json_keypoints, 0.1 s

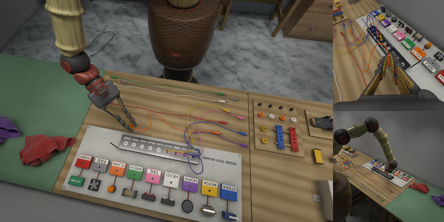R 644 -113 118, 39 59 -71, 83 -56 0, 11. Base. Camera 817 69 680, -41 -9 -91, -18 98 -1
{"arm": {"points": [597.1, -183.2, 203.0, 631.7, -104.4, 118.1, 657.0, -121.6, 118.0]}, "base": [0.0, 0.0, 0.000]}

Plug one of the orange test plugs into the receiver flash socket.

{"arm": {"points": [592.2, -127.1, 190.0, 657.3, -53.2, 120.7, 670.9, -67.9, 120.7]}, "base": [0.0, -0.1, 0.000]}
